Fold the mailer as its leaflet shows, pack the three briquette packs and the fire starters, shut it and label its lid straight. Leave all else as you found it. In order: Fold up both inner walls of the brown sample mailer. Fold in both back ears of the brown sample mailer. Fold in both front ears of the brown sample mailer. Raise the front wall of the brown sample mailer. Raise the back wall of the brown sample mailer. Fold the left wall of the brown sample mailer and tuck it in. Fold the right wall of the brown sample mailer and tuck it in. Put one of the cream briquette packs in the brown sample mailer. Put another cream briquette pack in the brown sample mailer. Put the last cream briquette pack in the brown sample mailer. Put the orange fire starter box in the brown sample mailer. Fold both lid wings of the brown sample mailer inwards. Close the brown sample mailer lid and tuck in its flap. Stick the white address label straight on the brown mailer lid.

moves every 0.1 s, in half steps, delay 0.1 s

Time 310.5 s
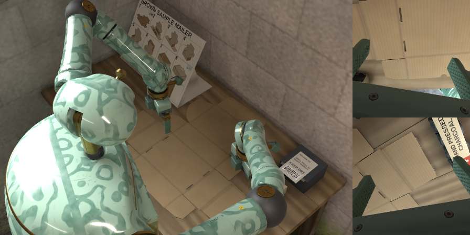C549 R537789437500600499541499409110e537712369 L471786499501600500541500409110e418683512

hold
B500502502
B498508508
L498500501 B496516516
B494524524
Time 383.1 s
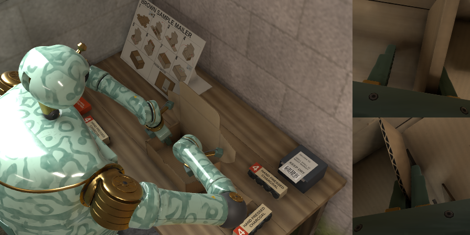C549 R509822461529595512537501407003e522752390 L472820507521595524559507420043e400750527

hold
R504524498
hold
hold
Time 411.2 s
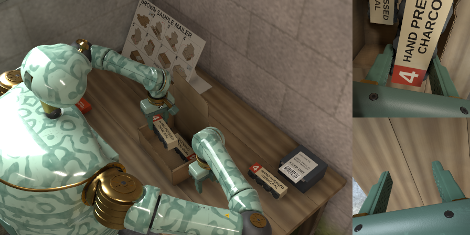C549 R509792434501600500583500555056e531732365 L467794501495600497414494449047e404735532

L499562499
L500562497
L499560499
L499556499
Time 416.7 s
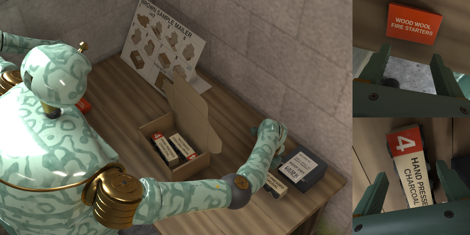C549 R558815460500600500575500566067e523743399 L379801549500600500569500428057e321712522

R499522499
hold
R500500500
hold
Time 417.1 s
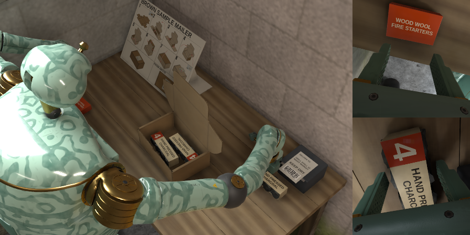C549 R558821460500600500575500566067e522746401 L379801549500600500569500428057e321712522

hold
R500498500500500500460
R501498499500500500460
R500498500500500500460
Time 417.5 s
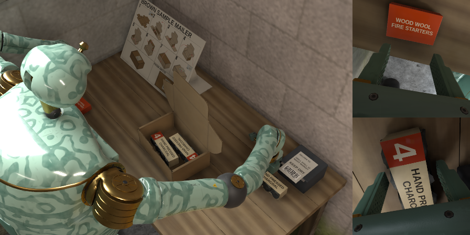C549 R558821460500600500575500566053e521746401 L379801549500600500569500428057e321712522

R499500499500500500490
R497494497500500500490
R491472492500500500490
R484442485
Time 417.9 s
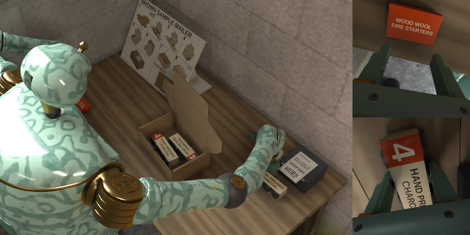C549 R558820460500600500575500566047e522746400 L379801550500600500569500428057e321712522

R478410480
R469390475500500500500
R449400467501500499500
R424428455501502499500
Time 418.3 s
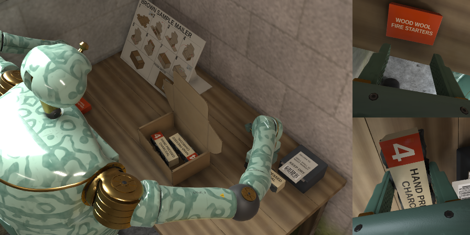C549 R552802455502600501575499566046e527740389 L379801550500600500569500428057e321712521

R405460446501504499500
R395484443501504499500
R387498440504504498500
R386500450504504498500
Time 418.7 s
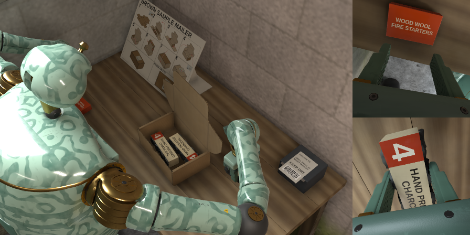C549 R533795444504600503577495564046e530736372 L379801549500600500569500428057e321712522

R389500485503506497500
R397498530503506497500
R416498575504504496500
R433498604504504496500
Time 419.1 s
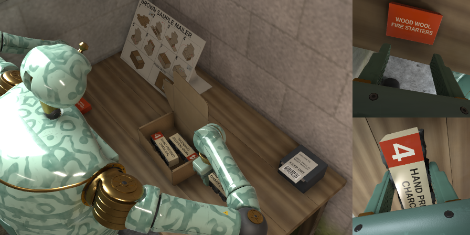C549 R513795442507600505579492561046e530737370 L379801549500600500569500428057e321712521

R443498613504504496500
R445498614504504496500
R445496614504504496500
R444496612504504496500
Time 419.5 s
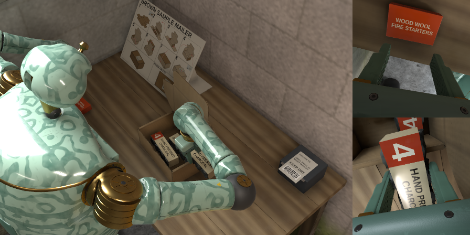C549 R499795467511599506580487558046e526739396 L379801549500600500569500428057e321712522

R448496604506504497500
R455498591506504497500
R465498571506502497500
R476498551
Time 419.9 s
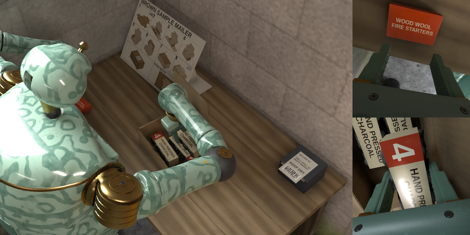C549 R489795488514599508582484555046e516739417 L379801550500600500569500428057e321712522

R489498527
R496498510501502499500
hold
hold
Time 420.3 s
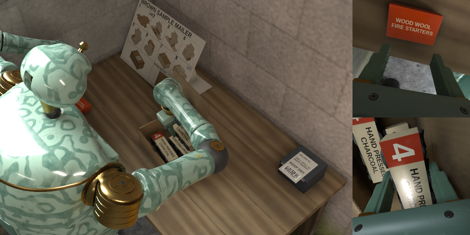C549 R487795493515598509582482554046e511739423 L379801550500600500569500428057e321712522

R503520500
R503540500
R503550500
R504546501
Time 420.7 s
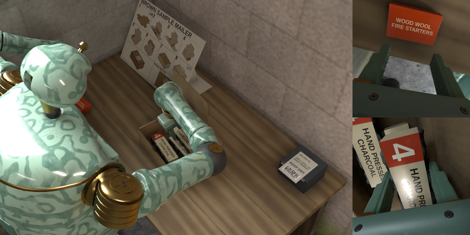C549 R487800493515598509582483554046e510741423 L379801550500600500569500428057e321712522

R503540500
R500530500
R500520500
R500514500
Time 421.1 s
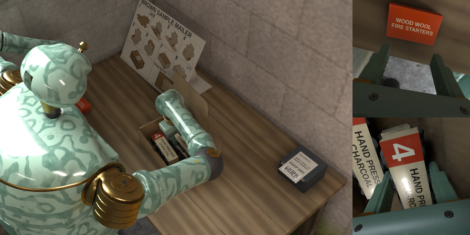C549 R488808494515598509582483554046e508746422 L379801550500600500569500428057e321712522

R499508499
R499504499
R500502500
hold
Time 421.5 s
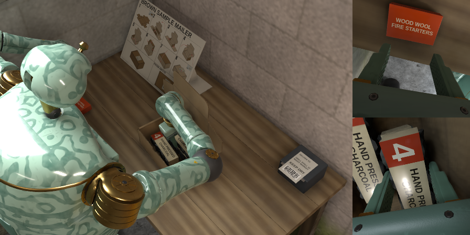C549 R487810494515598509582482554046e507747422 L379801550500600500569500428057e321712521

hold
R501500499500500500510 L501500499500500500540
L501500499500500500540
L499498499500500500539
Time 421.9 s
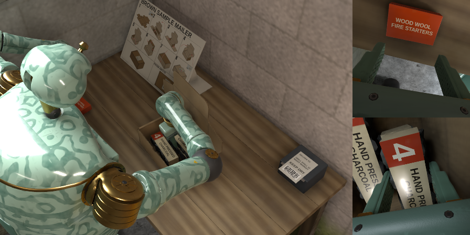C549 R488810494515599509582483555057e507747422 L379801549500600500569500428086e321712522

L499498499
hold
hold
R500496500
R499494499
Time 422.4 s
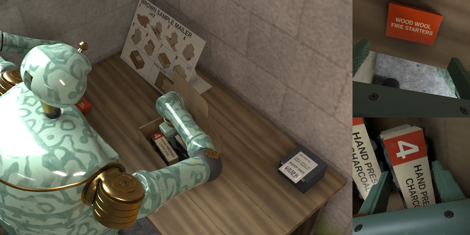C549 R488810494515598509582483554057e507747422 L379801549500600500569500428110e321712521

R499474499 L506512505
R497444497 L513536515
R505424477 L518554522500498500500
R517426443497500503500 L515558519
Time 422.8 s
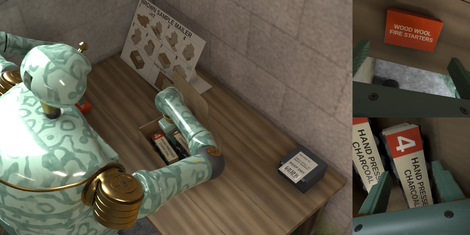C549 R487802493515598510582482555056e509745422 L380806551500600499569500428110e324714523

R530446411496500507500 L510554512
R537470393495500509500 L506552503
R540490388492500509500 L503546500
R541496386492500509500e545498395 L500538500
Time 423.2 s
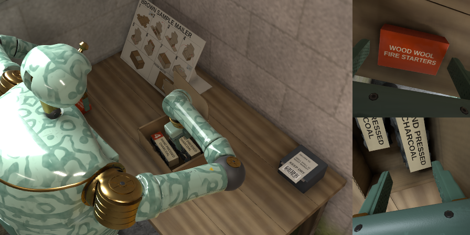C549 R494793475511599508583487555056e521738409 L382817554500600499570500428110e330720528

R541496386493500507500 L499524501
R541496383493500507500
R540496388492500509500
R538498396492500509500
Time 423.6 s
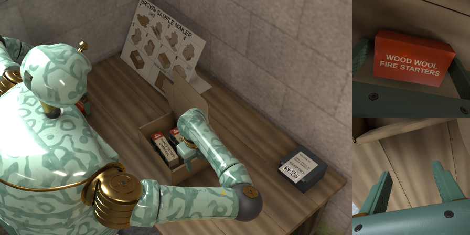C549 R502792452505600504583494555056e529737386 L382822554500600499570500428110e332723529

R531498412495500506500 L500500500
R524498430496500504500
R515498454
R509500478
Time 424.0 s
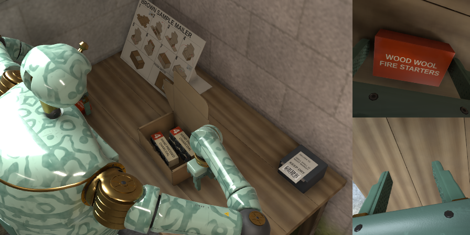C549 R508792436501600501583498556056e531734367 L383822554500600499570500428110e332723529

R501500496
hold
R499498499499500501500
hold
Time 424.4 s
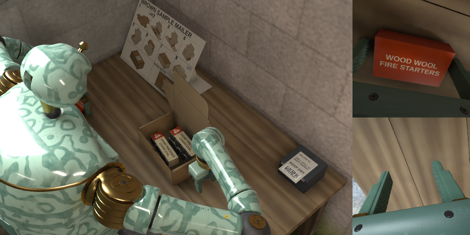C549 R509792434501600500583499556056e530733364 L382822554500600499570500428110e332723529

R500500500
hold
L500500500500500500460
L500498500500500500460
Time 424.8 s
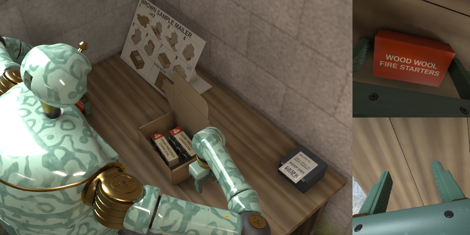C549 R509792434500600500583500556056e530733365 L382822554500600499570500428110e332723529

L499498499500500500460
L499498499500500500490
L500484500500500500490
L500454500500500500490
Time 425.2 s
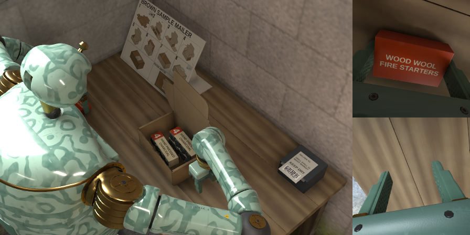C549 R509792434500600500583500556056e530733365 L382822554500600499570500428087e332723529

L501420499
L503396497
L521394486500502500500
L548410468
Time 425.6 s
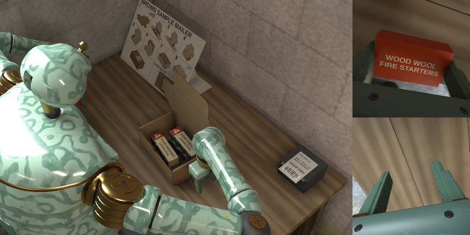C549 R509792434500600500583500556056e530733365 L383804554500600500570500428087e327717526

L573442450500504500500
L591472439500506500500
L599492433500506500500
L601498430497506500500e576538542
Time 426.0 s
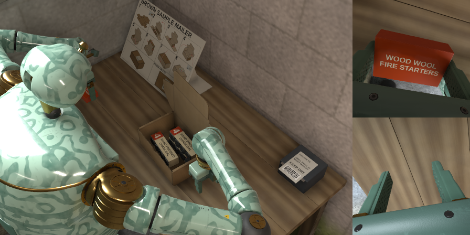C549 R509792434500600500583500556056e530733365 L398794543500600501567500426087e329717528

L599498430499506499500e584536538
L599498430500506500500e591532537
L597498432500506500500
L599498433499506499500
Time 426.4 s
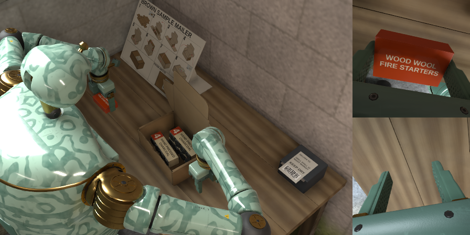C549 R509792434500600500583500556056e530733365 L419794529499600500564500423087e346725536

L599500430499506499500
L599498430501506499500
L597498432501506499500
L597498432501506499500
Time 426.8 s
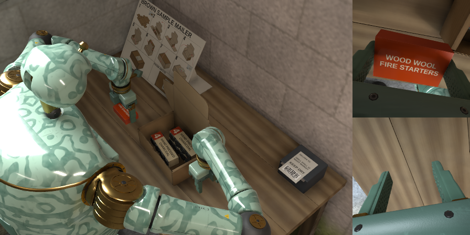C549 R509792434500600500583500556056e530733365 L440794514500600500561500421087e370731540

L596498433499506499500
L597498432500506497500
L590500436500506497500
L582498442
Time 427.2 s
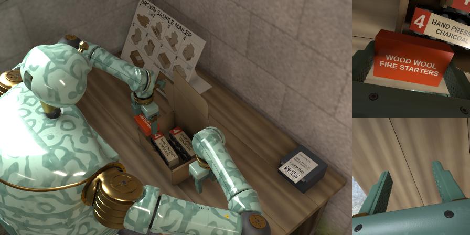C549 R509792434500600500583500556056e530733365 L460794500500600500558500418087e395733536

L567498453499504499500
L551498465
L533500479501502499500
L514498491
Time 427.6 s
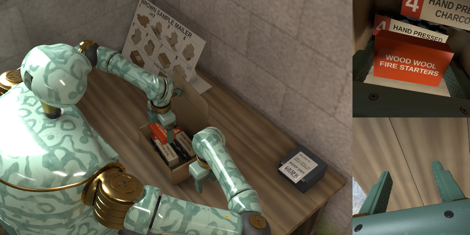C549 R509792434500600500583500556056e530733365 L473794491500600499556500417087e411734529

hold
hold
hold
hold
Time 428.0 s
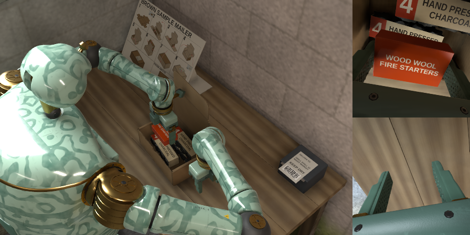C549 R509792434500600500583500556056e530733365 L474794491500600500556500417087e413734528

L499524499
L499548499
L499560499
L500556500
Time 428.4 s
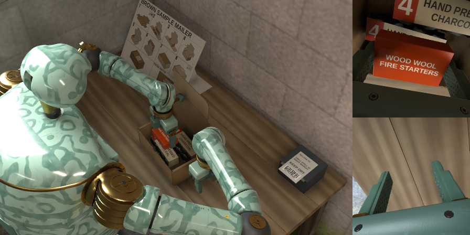C549 R509792434500600500583500556056e530733365 L474801491500600500556500417087e413737527

L500546500e492538488
L499534499e492530490
L499524499
L499516499
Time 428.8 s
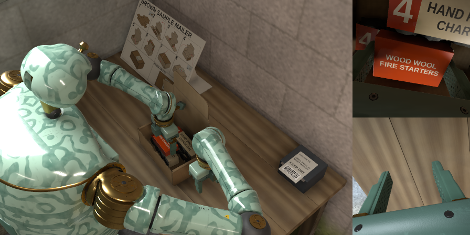C549 R509792434500600500583500556056e530733365 L474810491500600500556500417087e412744525

L500510500
L500506500
hold
hold
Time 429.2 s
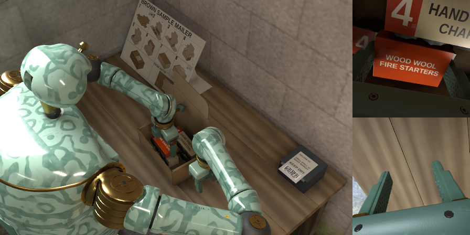C549 R509792434500600500583500556056e530733365 L474812491500600500556500417087e411746524

hold
L499498499500500500510
hold
hold
hold
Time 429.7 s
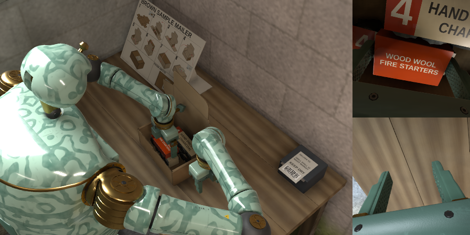C549 R509792434500600500583500556056e530733365 L474812491500600500556500417097e411746524

L500498500
L500494500
L500480500
L500456500
L500440500
L499434501
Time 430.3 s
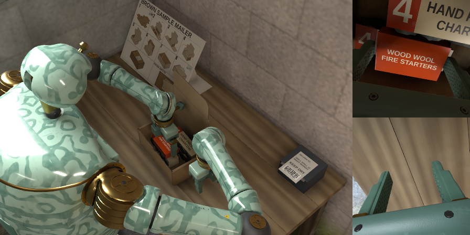C549 R509792434500600500583500556056e530733365 L474808491500600500556500417097e412743525

L499438501
L500448500
L499466499
L499484499
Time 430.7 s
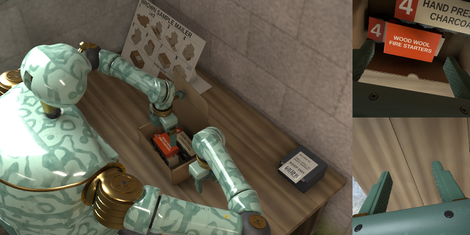C549 R509792434500600500583500556056e530733365 L474795491500600500556500417097e413735528

hold
hold
B497502499
B488508496
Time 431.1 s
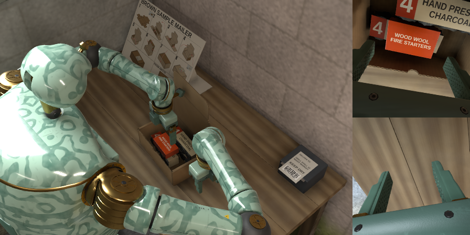C549 R509792434500600500583500556056e530733365 L474793491500600500556500417097e413734528

B476516491
B468522488
B466523487
B470521489
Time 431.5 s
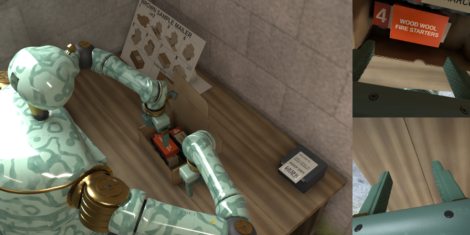C549 R502792431500600500584500554056e519733360 L468793488500600500554500416097e405734527

B479514493
hold
L504500501
hold
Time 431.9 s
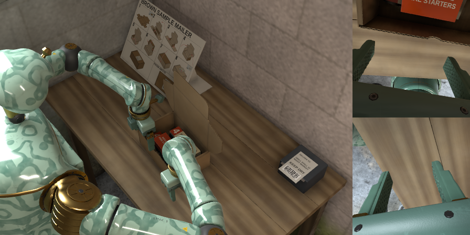C549 R488791426500600500585500552056e508733356 L456793485500600500552500414097e397734525

hold
hold
R498498499
hold
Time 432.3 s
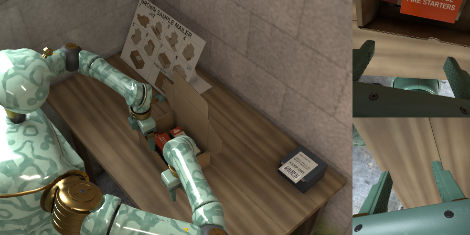C549 R489792426500600500585500552056e508733356 L457793485500600500552500415097e397734525

hold
hold
R511478525500500500494 L502486517500518500460
R526454550500498500500 L505474535500536500460
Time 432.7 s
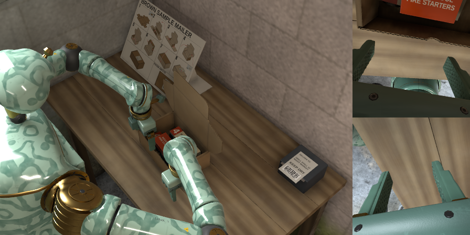C549 R489792426500600500585500552056e508733356 L457793485500600500552500415097e397734525

R538438573 L507464550500550500467
R541432581500496500500 L508460556500556500500
R542426584 L509456557500560500500
R543426583 L509456557500560503500
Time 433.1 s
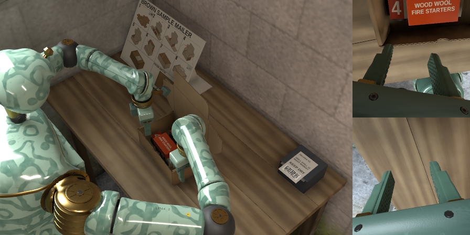C549 R496781440500600500585500553050e510728369 L458786494501600500522500402050e394731528

R546430582501498498500 L509458555502560501500
R551434582501496498500 L509458557500560500500e492494506
R561452574 L509458557500560500500e493496505
R565474562 L509458557502560501500e497492503
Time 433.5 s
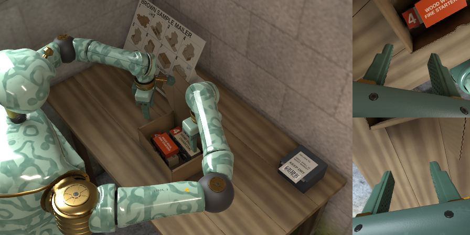C549 R506766457500600500584501555050e510719385 L460778506500600500478500402050e392728530

R555508540 L509458555502560501500
R538534524501500498500 L509456555502560501500
R519552511 L511456556500560500500
R507558504 L517458558500556500500
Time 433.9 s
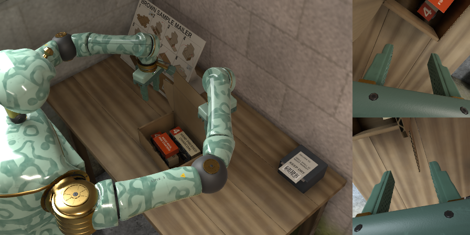C549 R517766467499600500583501555050e507719396 L462769518500600500439500421050e392726530

R501556498 L535466561500542500500
R501546496 L554476558503526500500
R500528497 L554502545503512500500
L543528530
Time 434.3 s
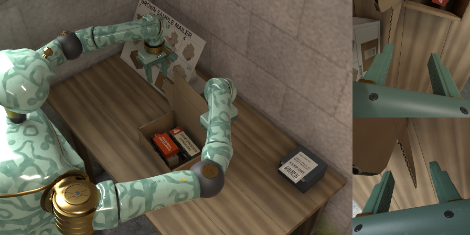C549 R518776468500600500583500555050e506726396 L468762529500600499418499442050e399723527

L523548516
L509558505
L502558501
L500546500
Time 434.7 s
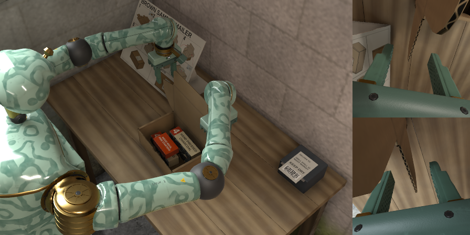C549 R518778468500600500583500555050e506727396 L475771535500600499417499445050e405726521

L498526499
L500508497
hold
hold
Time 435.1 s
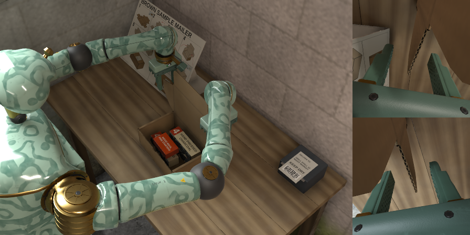C549 R518778467500600500583500555050e506727396 L475777535500600500417500445050e405730521

L500500500
R500498500500500500460 L500500500500500500460
R500498500500500500460 L498500499500500500460
R498498499500500500460 L498498499500500500465
